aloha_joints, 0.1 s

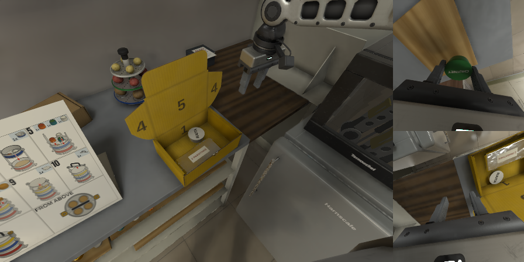R joints 105 43 -114 82 102 -73 15, 531 -254 193, 7 5 -100, -36 93 2, 50. L joints 100 112 -115 67 -93 65 -149, 150 751 94, 5 18 -98, -96 29 0, 58. Torso joints 469. Base. Head -10 50. Camera 116 -13 518, 63 -11 -77, -17 -98 0
[1.747, 1.962, -2.008, 1.174, -1.629, 1.132, -2.605, 0.53, 1.832, 0.754, -1.986, 1.439, 1.787, -1.281, 0.256, 0.46, 0.469, 0.000, 0.000, 0.000, -0.176, 0.874]

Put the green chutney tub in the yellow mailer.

[1.672, 2.086, -1.827, 1.407, -1.685, 1.273, -2.511, 0.52, 1.831, 0.755, -1.986, 1.439, 1.787, -1.279, 0.255, 0.46, 0.469, 0.000, 0.000, 0.000, -0.176, 0.873]
